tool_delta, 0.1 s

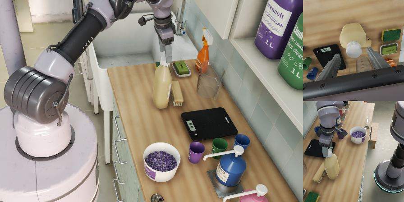R 130 813 1156, 19 98 5, -28 0 96, 70. Camera 1090, 6 68 73, 100 -8 0

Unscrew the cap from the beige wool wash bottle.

R497501521
